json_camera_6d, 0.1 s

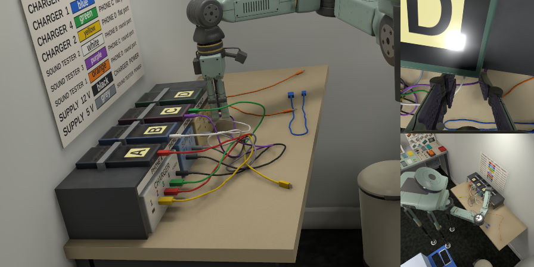R 51 -64 1432, 17 91 38, 11 -40 91, 38. Base. Camera 1360, -17 -91 -38
{"arm": {"position": [0.051, -0.064, 1.432], "rotation": [-0.980, 0.112, 0.163, 0.106, -0.398, 0.911], "gripper": 0.038}, "base": [0.000, 0.000, 0.000]}

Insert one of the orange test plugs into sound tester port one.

{"arm": {"position": [0.064, -0.074, 1.432], "rotation": [-0.970, 0.220, -0.103, -0.177, -0.350, 0.920], "gripper": 0.042}, "base": [0.000, 0.000, 0.000]}
